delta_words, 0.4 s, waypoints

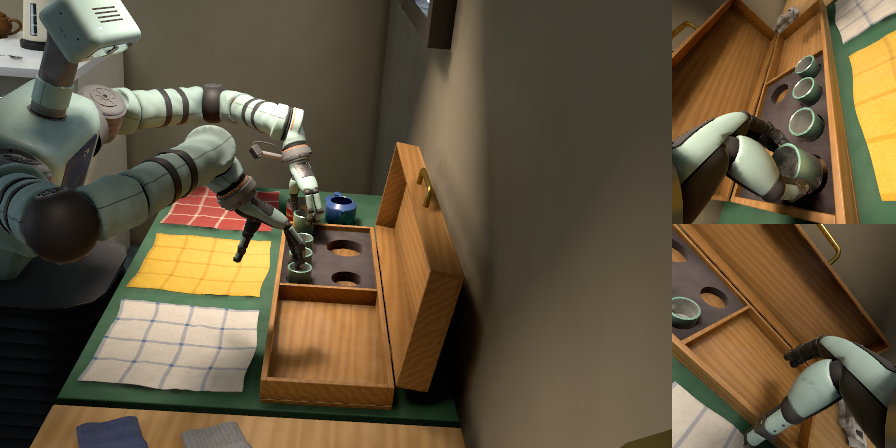R -70 549 1104, 0 100 0, 100 0 1, 81, tips 13 -10 103, 18 89 104, 3 90 105. L -24 624 1470, 0 100 0, -60 0 80, 38, tips 13 -13 104, 17 -64 105, 3 -65 105. Base. Camera 1483, 3 40 92, 100 -8 0

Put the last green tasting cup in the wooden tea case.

R right 0 tipaway 0 L down 10 tipaway 0 close 15t501486497i500510498m500505499 B501501500
